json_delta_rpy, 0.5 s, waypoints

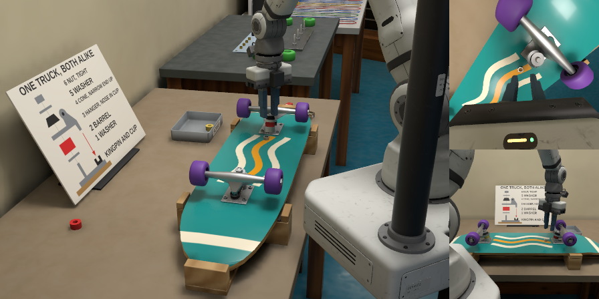R 523 82 966, -5 2 -100, 12 -99 -3, 23. Base. Camera -651 718 1489, 83 -36 -43, -41 -91 -3

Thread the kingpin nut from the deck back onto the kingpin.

{"arm": {"position": {"x": -11.7, "y": 9.1, "z": -27.4}, "rotation": {"roll": -1.2, "pitch": -3.3, "yaw": 13.4}}, "base": {"forward": -0.1, "left": 0.0, "turn_left": 0.0}}
